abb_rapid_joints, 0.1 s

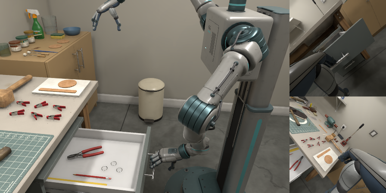R joints 152 42 41 103 -58 -62 60, 576 -166 564, 0 0 -100, 100 10 0, 93, tips 15 -10 122, 21 103 119, 4 105 123, -13 105 119, -28 101 98. L joints 56 38 35 103 -60 88 -66, 321 154 11, 28 -4 -96, -95 14 -28, 76, tips 15 -3 122, 21 -95 121, 4 -93 123, -13 -92 119, -28 -93 103. Torso joints 728. Camera 420 909 798, -2 -87 -49, -100 2 1
T_ROB_R: MoveAbsJ [151.7,41.9,40.9,103.5,-57.6,-62.3,60.5], vmax, fine, tool0;
T_ROB_R: g_MoveTo 93.1;
T_ROB_R: Set_thumb [14.8,-9.7,122.0];
T_ROB_R: Set_index [21.3,103.4,119.1];
T_ROB_R: Set_middle [3.9,105.1,122.9];
T_ROB_R: Set_ring [-12.6,105.4,119.5];
T_ROB_R: Set_little [-28.4,101.5,98.4];
T_ROB_L: MoveAbsJ [56.3,37.9,34.9,102.9,-60.3,87.9,-65.6], vmax, fine, tool0;
T_ROB_L: g_MoveTo 76.3;
T_ROB_L: Set_thumb [15.1,-2.7,122.2];
T_ROB_L: Set_index [20.8,-95.2,121.5];
T_ROB_L: Set_middle [4.1,-92.6,123.0];
T_ROB_L: Set_ring [-12.6,-92.4,119.4];
T_ROB_L: Set_little [-28.2,-93.0,102.8];
Set_torso [727.5];

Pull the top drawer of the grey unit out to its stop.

T_ROB_R: MoveAbsJ [151.6,41.8,40.9,103.4,-57.5,-62.4,60.5], vmax, fine, tool0;
T_ROB_L: MoveAbsJ [52.9,38.2,32.3,104.5,-65.9,94.4,-67.1], vmax, fine, tool0;
T_ROB_L: g_MoveTo 61.7;
T_ROB_L: Set_thumb [15.0,-2.6,122.2];
T_ROB_L: Set_index [20.9,-83.9,123.4];
T_ROB_L: Set_middle [4.1,-92.4,123.0];
T_ROB_L: Set_ring [-12.5,-92.2,119.5];
T_ROB_L: Set_little [-28.2,-92.3,103.1];
